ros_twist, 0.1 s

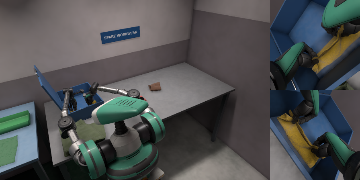R 723 -12 63, -12 -5 -99, 91 39 -13, 2, tips 16 40 124, 19 58 126, 4 55 125, -12 51 122, -28 53 109. L 728 120 61, -35 10 -93, -90 22 37, 2, tips 14 -37 125, 19 -54 126, 5 -54 125, -13 -48 122, -28 -49 110. Base. Camera -529 305 1003, 71 -44 -55, -55 -83 -4

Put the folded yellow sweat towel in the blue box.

right_twist: {linear: {x: 0.037, y: 0.002, z: -0.032}, angular: {x: 0.04, y: -0.16, z: -0.01}}
right_gripper: {position: 0.000}
right_thumb: {thumb_x: 0.000, thumb_y: 0.000, thumb_z: 0.000}
right_index: {index_x: 0.000, index_y: 0.000, index_z: 0.000}
right_middle: {middle_x: 0.000, middle_y: 0.000, middle_z: 0.000}
right_ring: {ring_x: 0.000, ring_y: 0.000, ring_z: 0.000}
right_little: {little_x: 0.000, little_y: 0.000, little_z: 0.000}
left_twist: {linear: {x: 0.029, y: 0.006, z: -0.031}, angular: {x: -0.03, y: -0.04, z: -0.01}}
left_gripper: {position: 0.000}
left_thumb: {thumb_x: 0.000, thumb_y: 0.000, thumb_z: 0.000}
left_index: {index_x: 0.000, index_y: 0.000, index_z: 0.000}
left_middle: {middle_x: 0.000, middle_y: 0.000, middle_z: 0.000}
left_ring: {ring_x: 0.000, ring_y: 0.000, ring_z: 0.000}
left_little: {little_x: 0.000, little_y: 0.000, little_z: 0.000}
cmd_vel: {linear: {x: 0.000, y: 0.000}, angular: {z: 0.00}}
